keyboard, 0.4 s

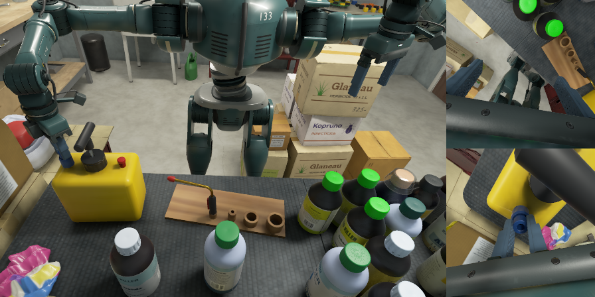R -396 487 508, 1 100 0, 79 0 -61, 20. L 379 293 586, 0 100 -1, -85 0 -53, 110. Base. Camera 731, 4 66 75, 100 -6 0

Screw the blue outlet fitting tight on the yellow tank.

R> e48 x20
